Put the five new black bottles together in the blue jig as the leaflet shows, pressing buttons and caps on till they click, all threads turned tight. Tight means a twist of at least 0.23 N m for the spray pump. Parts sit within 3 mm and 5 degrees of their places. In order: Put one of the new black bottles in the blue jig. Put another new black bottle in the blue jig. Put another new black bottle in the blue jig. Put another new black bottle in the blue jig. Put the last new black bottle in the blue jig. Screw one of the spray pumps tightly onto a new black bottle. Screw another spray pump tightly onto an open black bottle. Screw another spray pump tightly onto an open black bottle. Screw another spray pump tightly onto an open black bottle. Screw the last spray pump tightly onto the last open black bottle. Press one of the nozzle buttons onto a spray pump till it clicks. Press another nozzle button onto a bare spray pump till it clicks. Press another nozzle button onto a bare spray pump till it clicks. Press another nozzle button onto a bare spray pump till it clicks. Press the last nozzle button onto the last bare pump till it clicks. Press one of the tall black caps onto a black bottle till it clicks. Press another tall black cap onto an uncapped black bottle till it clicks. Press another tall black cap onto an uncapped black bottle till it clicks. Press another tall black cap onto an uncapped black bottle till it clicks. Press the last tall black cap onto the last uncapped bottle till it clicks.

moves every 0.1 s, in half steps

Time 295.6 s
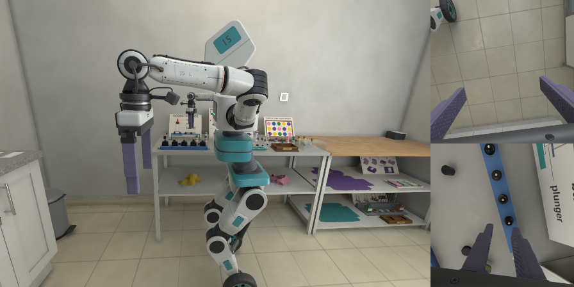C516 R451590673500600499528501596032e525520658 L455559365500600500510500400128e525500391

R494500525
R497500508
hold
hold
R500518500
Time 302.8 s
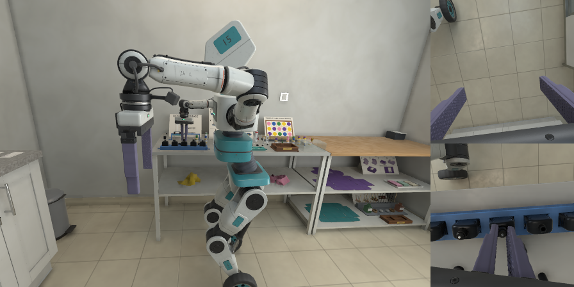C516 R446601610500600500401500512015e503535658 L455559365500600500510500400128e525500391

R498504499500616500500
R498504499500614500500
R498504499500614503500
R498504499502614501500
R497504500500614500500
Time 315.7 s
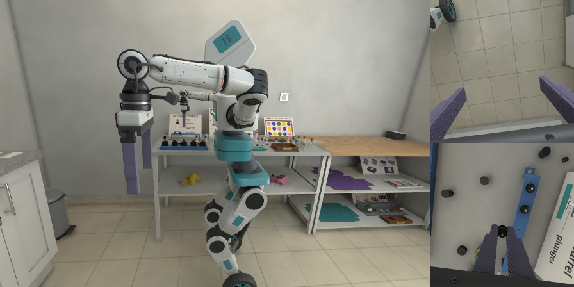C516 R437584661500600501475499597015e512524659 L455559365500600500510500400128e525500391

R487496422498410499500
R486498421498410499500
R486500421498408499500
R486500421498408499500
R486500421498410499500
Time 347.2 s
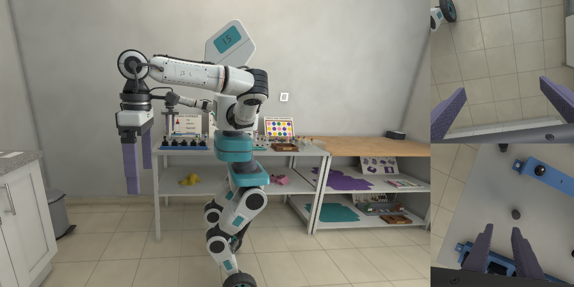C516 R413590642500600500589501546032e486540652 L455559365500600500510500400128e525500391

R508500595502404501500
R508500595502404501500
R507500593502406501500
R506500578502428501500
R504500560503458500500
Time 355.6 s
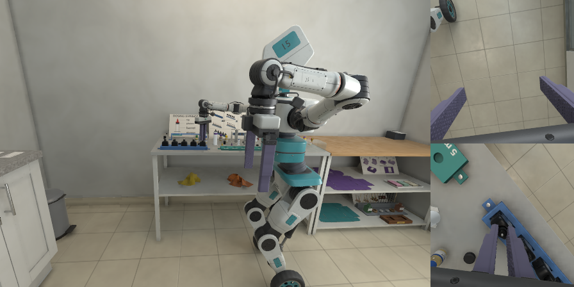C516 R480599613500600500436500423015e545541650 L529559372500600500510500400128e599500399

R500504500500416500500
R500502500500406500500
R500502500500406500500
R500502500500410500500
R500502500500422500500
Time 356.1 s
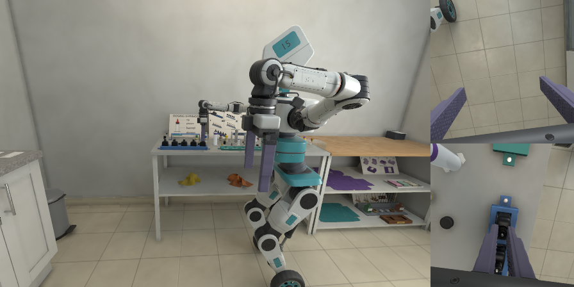C516 R480600613500600500517500401015e545541650 L529559372500600500510500400128e599500399

R500504500500452500500
R500504500500488500500
R502504501500524500500
R502504501500554500500
R500504500500584500500
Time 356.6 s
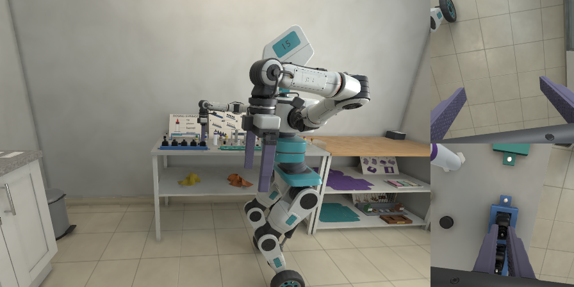C516 R480600613500600500501500400015e545542650 L529559372500600500510500400128e599500399

R500504500501604498500
R500504500501612498500
R500504500500614500500e502498501
R500504500500616500500
R500504500500616500500
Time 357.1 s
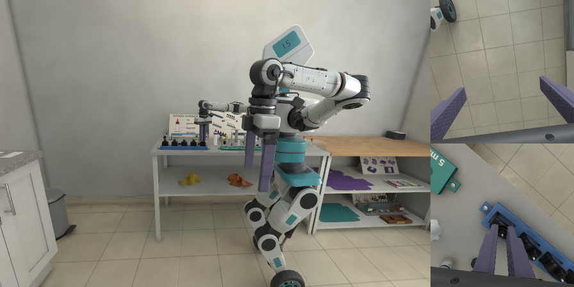C516 R480600613500600500414500450015e545542650 L529559372500600500510500400128e599500399

R500504500500614500500
R500504500500614500500
R500504500500614500500
R500504500500614500500
R500504500500614500500
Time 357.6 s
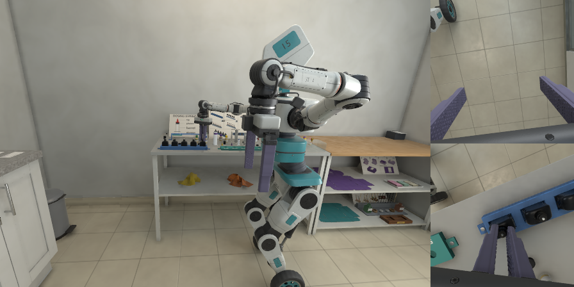C516 R480600613500600500409500542015e545543650 L529559372500600500510500400128e599500399

R500504500502614501500
R500504500502614501500
R500502500500614500500
R499502502500614500500e500500500
R499502502500614500500
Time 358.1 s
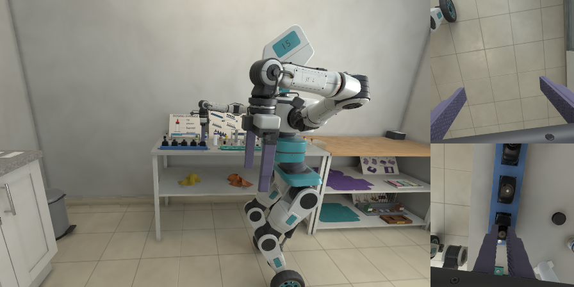C516 R480600613500600500504500600015e545544650 L529559372500600500510500400128e599500399

R499502502501614498500
R499502502501612498500
R499502502503612500500
R499502502502612501500
R500502503502612501500
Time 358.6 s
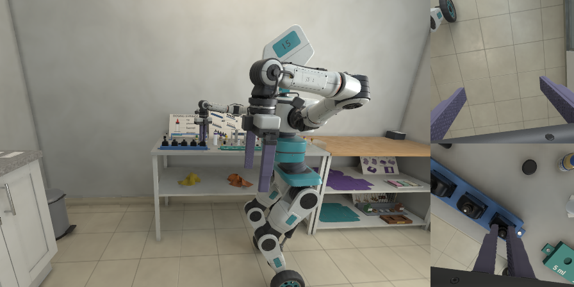C516 R480601613500600499590500544015e545545649 L529559372500600500510500400128e599500399

R500502503501614498500e502500501
R500502503501614498500
R502502501503612500500
R502502501503612500500
R502502501501604498500
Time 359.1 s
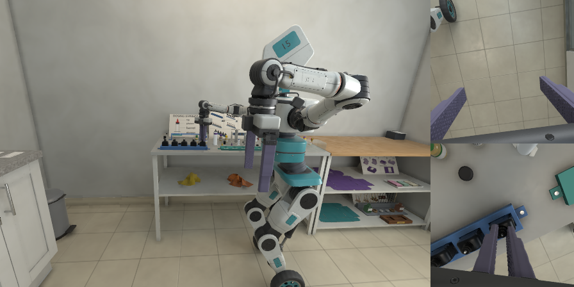C516 R480601613500600500582500442015e545546649 L529559372500600500510500400128e599500399

R502502501501564498500
R500502500501522498500
hold
R499502502500500500500
hold
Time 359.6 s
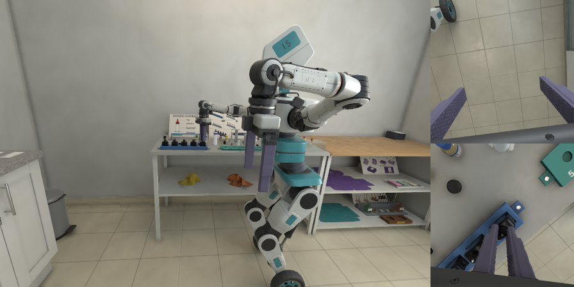C516 R480601613500600500569500428015e545547649 L529559372500600500510500400128e599500399

R500502500500500500510
hold
hold
hold
R500498500500490500500
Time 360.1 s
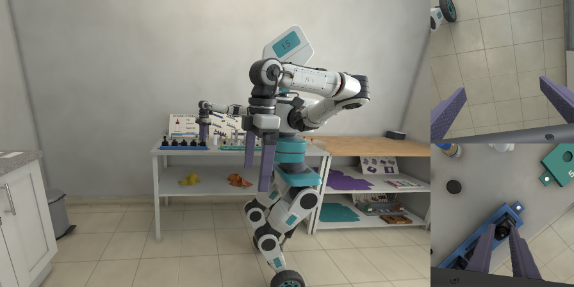C516 R480601613500600500570500429025e545547649 L529559372500600500510500400128e599500399

R500498500500452500500
R500498500500412500500
R500500500500394500500
R500500500500390500500
R498500499498388499500
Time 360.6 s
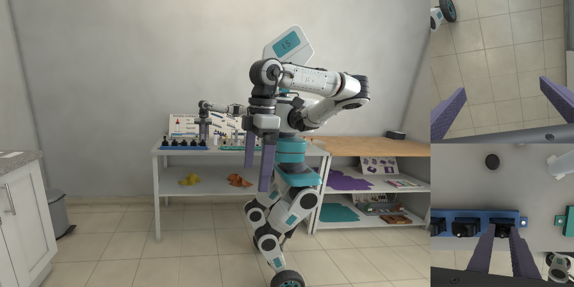C516 R480601613500600500600500507025e545546649 L529559372500600500510500400128e599500399

R498500499498388499500
R500500500499390502500
R500500500499390502500
R500500500500388500500
R498500499500388500500e500488503
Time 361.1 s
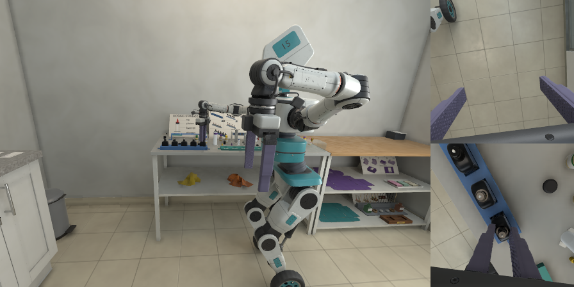C516 R480601613501600500542500591025e545545649 L529559372500600500510500400128e599500399

R500500500500390500500
R500498500499390502500
R500500500500390500500
R500500500500390500500
R500500500498388499500
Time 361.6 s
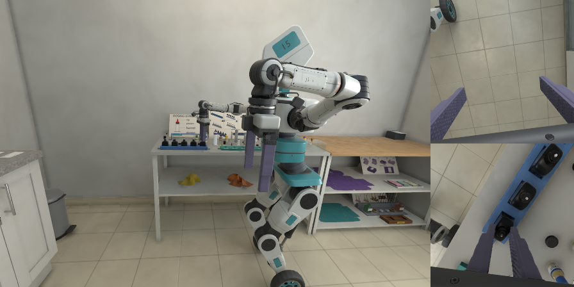C516 R480601613500600500442500581025e545543650 L529559372500600500510500400128e599500399

R500500500500388500500
R500500500500390500500
R500500500500390500500
R500500500500388500500
R502500501500396500475
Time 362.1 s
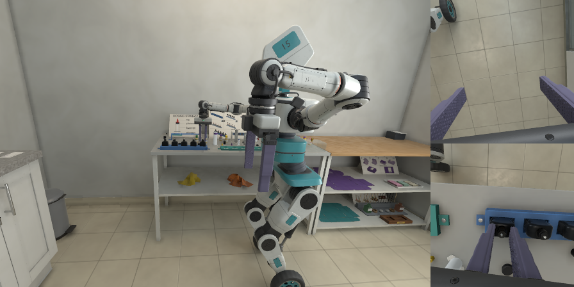C516 R480601613500600500401500489025e545543650 L529559372500600500510500400128e599500399

R500500500498436499500
R500500500
R500500500500498500500
hold
hold
R500500500500502500500
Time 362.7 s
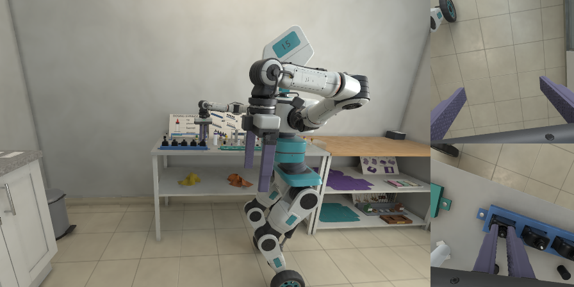C516 R480601613500600500404500471015e545543650 L529559372500600500510500400128e599500399

R500502500500516500500
R500502500500536500500
R500504500500568500500
R500504500500596500500
R500504500500608500500
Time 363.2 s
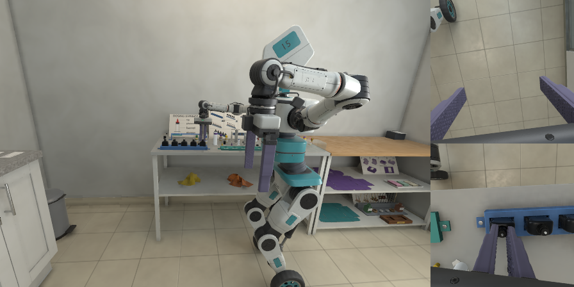C516 R480601613500600500402500520015e545543650 L529559372500600500510500400128e599500399

R500502500501612498500
R500502500501612498500e498498499
R500502500500612500500
R500502500500612500500
R499502502500612500500
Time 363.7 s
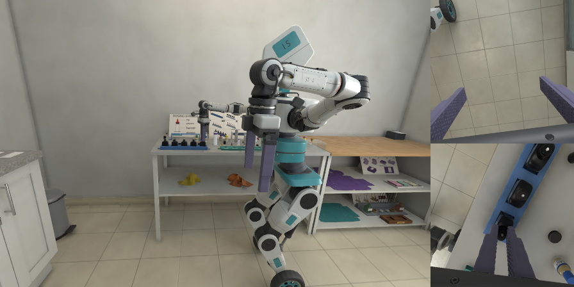C516 R480601613500600499470501595015e545544650 L529559372500600500510500400128e599500399

R499502502501612498500
R499502502501612498500
R500502500503612500500
R500502500502612501500
R499502502502610501500
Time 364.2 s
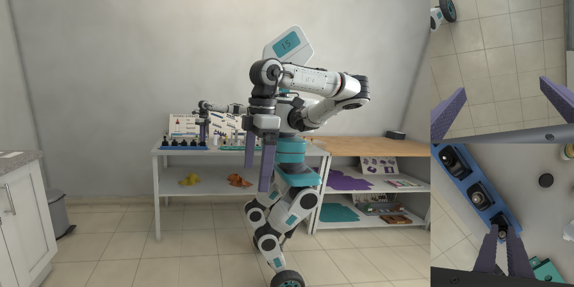C516 R480601613500600500569500572015e545545649 L529559372500600500510500400128e599500399

R499502502500610500500
R499502502501612498500
R499502502501612498500e500498500
R502502501500612500500
R502502501502608501500
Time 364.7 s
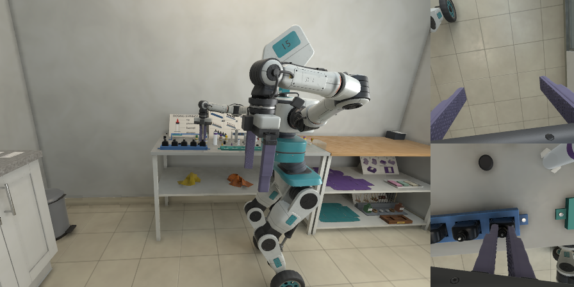C516 R480601613500600499597500476015e545546649 L529559372500600500510500400128e599500399

R500502500501588498500
R500502500500564500500
R500502500500536500500
hold
hold
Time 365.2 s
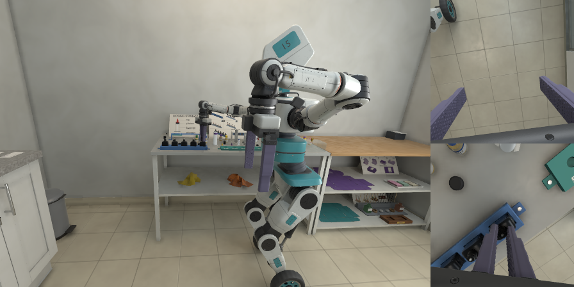C516 R480601613500600500574500433015e545546649 L529559372500600500510500400128e599500399

R500502500500502500517
hold
hold
hold
R500494500
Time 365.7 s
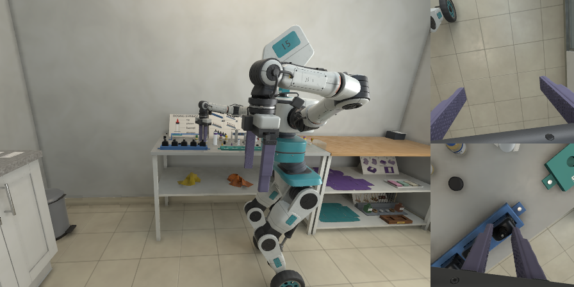C516 R480601613500600500574500433032e545547649 L529559372500600500510500400128e599500399

R500472500
R502446501500500500495
R511424505
R524416515
R547436531500492500500e538462532
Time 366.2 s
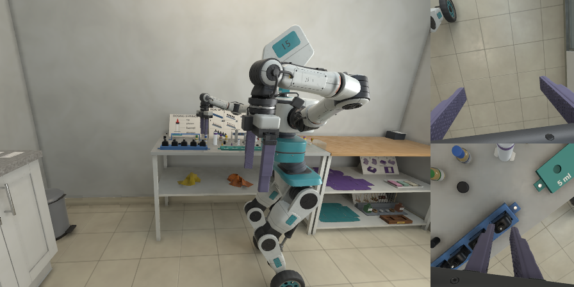C516 R482588614500600500574500432027e545542650 L529559372500600500510500400128e599500399

R569466545500478500500e567466548
R582488554498454499500
R588498556500434497500
R588500556500424497500
R588502556498422499500
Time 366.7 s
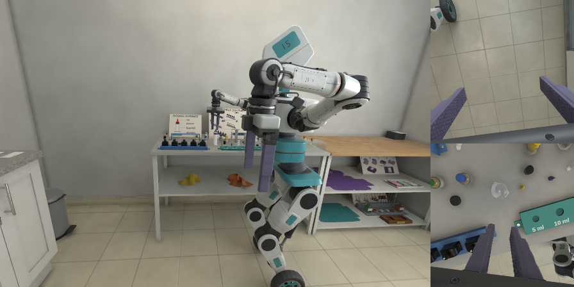C516 R505581629500600500596500474027e569535663 L529559372500600500510500400128e599500399

R590500557498422499500
R590500557501422498500
R588500556500422500500
R589500554498422499500
R588498556500422500500
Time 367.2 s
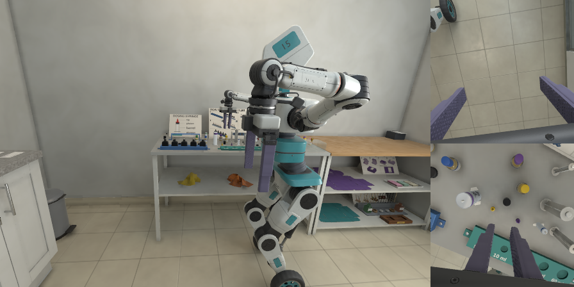C516 R529581645500600500589500546027e601525666 L529559372500600500510500400128e599500399

R587500557500422500500
R588500556501422498500e595488470
R588500556501426498500e591502466
R586502555498440499500
R583506552500458497500
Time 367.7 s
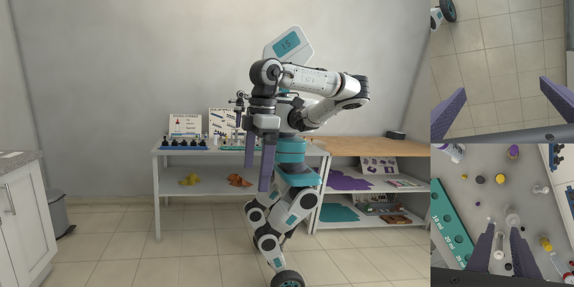C516 R553581661499600499540501592027e628522657 L529559372500600500510500400128e599500399

R569530545501478498500
R552560535e544512473
R534582522e526516484
R519590511e512514494
R506576505e499510502
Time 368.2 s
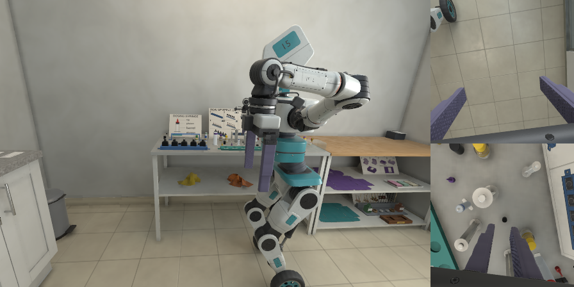C516 R566599669500600499531501595027e638524652 L529559372500600500510500400128e599500399

R502554501e498510503
R502528501e499506502
R500508500e500500500
hold
hold
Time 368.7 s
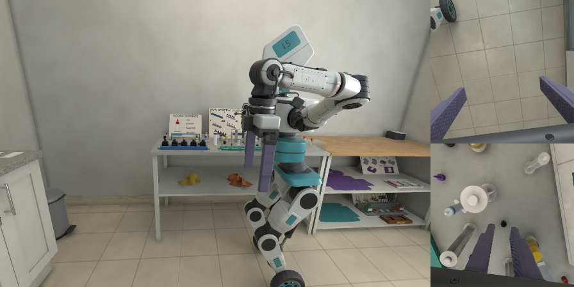C516 R566606669500600500531500595027e638526652 L529559372500600500510500400128e599500399

R499516502
R499532504
R499536504
R500536503
R499530502
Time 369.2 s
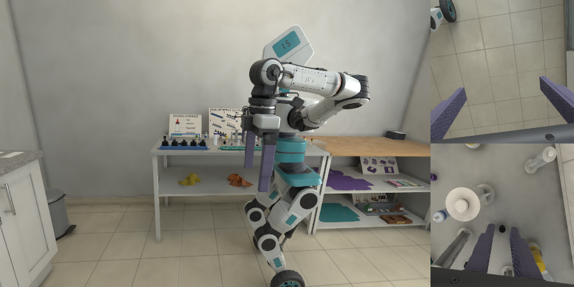C516 R566614670500600500531500595027e636526653 L529559372500600500510500400128e599500399

R500522500
R500512500
hold
hold
R500500500500500500473
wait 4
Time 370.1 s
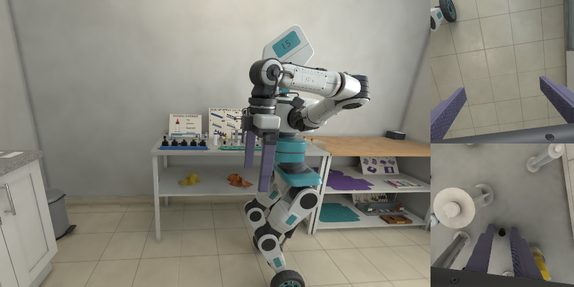C516 R566617670500600500531500595027e636527654 L529559372500600500510500400128e599500399

hold
hold
hold
R500496500
R500472500e509502494
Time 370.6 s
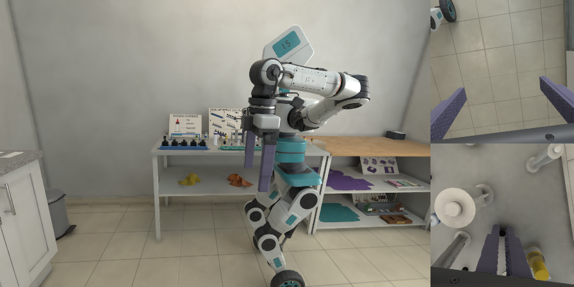C516 R566616670500600500531500595011e636526654 L529559372500600500510500400128e599500399

R500444500e511496491
R497418498e511488491
R494402495e506486495
R487398493e496488502
R481402489
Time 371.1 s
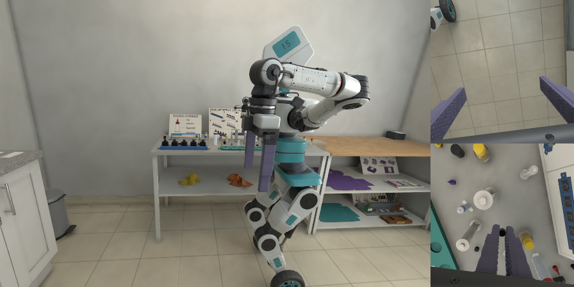C516 R564591669500600500531500595011e638524652 L529559372500600500510500400128e599500399

R465418480
R448442470
R428470460
R413492453e420506543
R407500448e406510541
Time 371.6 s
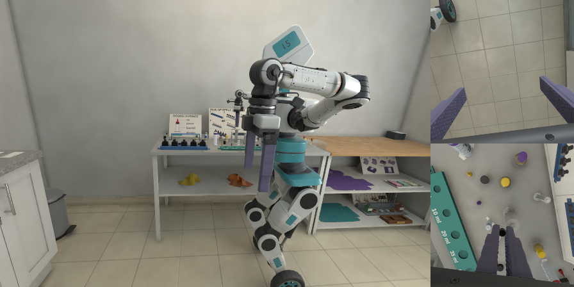C516 R546580659501600500531500595011e623522660 L529559372500600500510500400128e599500399

R404500448e403514536
R407502448e396518529
R407500448e396524521
R407500448
R404500448
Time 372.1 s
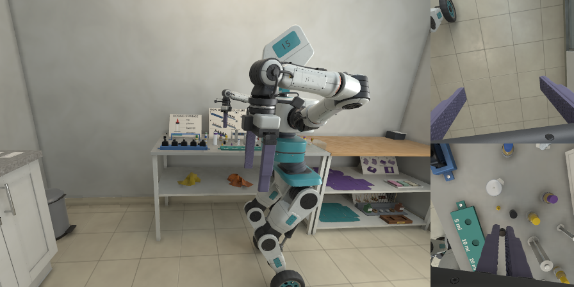C516 R520580644501600500531500595011e593528667 L529559372500600500510500400128e599500399

R407502448
R407500448
R407500448
R407500448
R407500448
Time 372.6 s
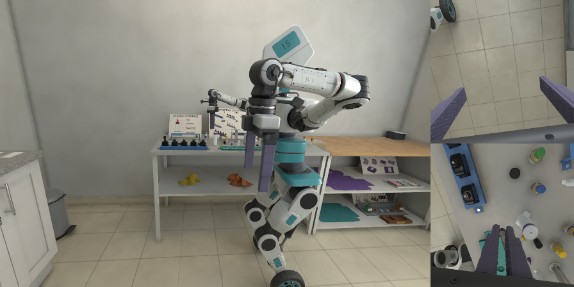C516 R495580629501600499531500595011e562536660 L529559372500600500510500400128e599500399

R407500448e409508452
R407500448e419492449
R406500450e419484442
R411510453
R420520457
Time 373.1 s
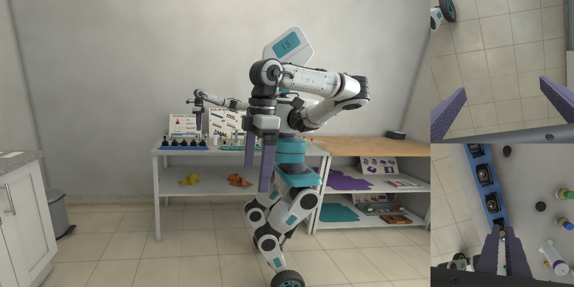C516 R470582615501600500531500595011e537536644 L529559372500600500510500400128e599501399

R445532473
R472538487
R490528497
hold
hold
